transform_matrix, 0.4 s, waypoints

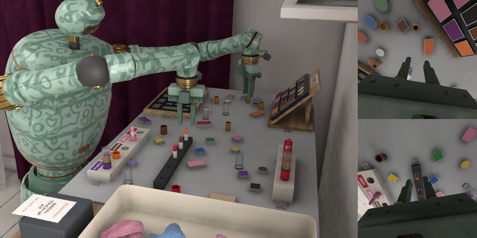R 568 91 89, 1 0 -100, 93 37 1, 29. L 613 464 89, 0 1 -100, 77 -63 -1, 34. Base. Camera 1199 -888 590, -52 76 -39, 83 56 0
right matrix: -0.366 0.931 0.006 0.568 0.931 0.366 -0.001 0.091 -0.003 0.005 -1.000 0.089; gripper: 0.029
left matrix: 0.632 0.775 0.004 0.613 0.775 -0.632 0.014 0.464 0.013 -0.006 -1.000 0.089; gripper: 0.034
base: 0.000 0.000 0.000

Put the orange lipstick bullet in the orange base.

right matrix: -0.366 0.931 0.006 0.567 0.931 0.366 0.000 0.089 -0.003 0.005 -1.000 0.045
